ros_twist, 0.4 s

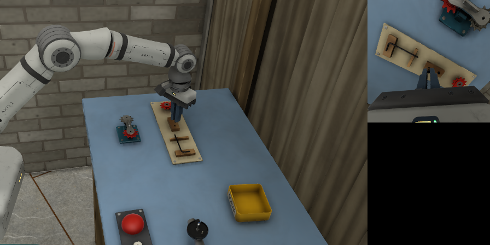R 667 244 59, 1 0 -100, -73 69 0, 7. Camera 529 -864 910, 12 78 -61, 99 -6 11

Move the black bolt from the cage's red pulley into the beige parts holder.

twist: {linear: {x: 0.000, y: -0.002, z: -0.005}, angular: {x: 0.00, y: 0.00, z: 0.00}}
gripper: {position: 0.000}
